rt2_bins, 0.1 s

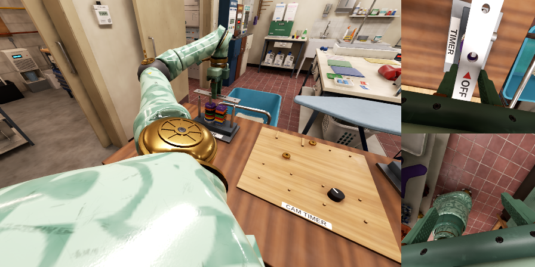R 444 -281 175, 0 0 -100, 0 -100 0, 110. L 242 713 195, 0 0 -100, 61 79 0, 35. Base. Head 83 38. Camera 96 86 477, 9 78 -62, 99 -12 0

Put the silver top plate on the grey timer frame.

0 128 128 128 128 128 128 0 128 128 126 128 128 127 255 128 128 128 128 128
